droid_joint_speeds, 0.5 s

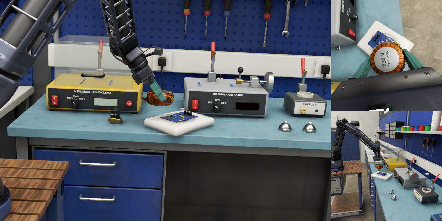R joints -26 31 45 111 103 -53 112, 590 497 119, 60 6 -80, 10 -100 0, 87. Camera 588 -1083 483, 1 97 -26, 100 0 5

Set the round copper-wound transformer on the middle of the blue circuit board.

[-0.01, 0.06, -0.05, -0.07, -0.01, -0.02, 0.02, 0.36]
